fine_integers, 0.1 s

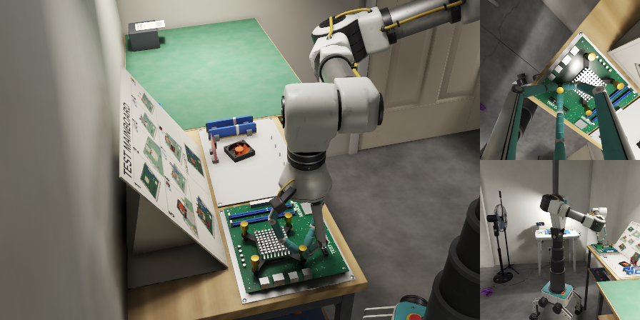R 347 250 56, 0 0 -100, 71 -70 0, 10, tips 0 -11 199, 10 6 199, -10 6 199. Camera 211 796 681, 33 -73 -60, -92 -38 -6
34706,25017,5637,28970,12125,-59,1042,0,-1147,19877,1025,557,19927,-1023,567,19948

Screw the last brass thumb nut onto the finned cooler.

34677,24992,5757,29819,9948,-54,0,0,-147,19577,-375,-143,19427,277,-232,19448
